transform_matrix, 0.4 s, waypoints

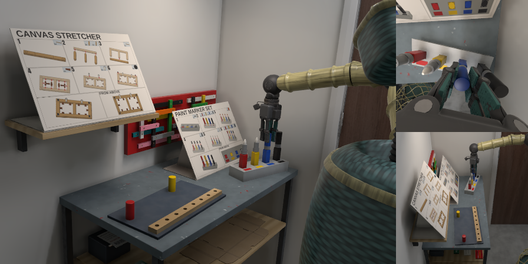R 763 -557 961, -1 0 -100, -17 -99 1, 24. Base. Camera -167 715 1368, 71 -65 -25, -66 -75 5
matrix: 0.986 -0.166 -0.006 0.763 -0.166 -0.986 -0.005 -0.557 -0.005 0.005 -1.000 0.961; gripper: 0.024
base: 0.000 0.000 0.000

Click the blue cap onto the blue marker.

matrix: 0.986 -0.165 -0.006 0.763 -0.165 -0.986 -0.005 -0.557 -0.005 0.006 -1.000 0.960; gripper: 0.038
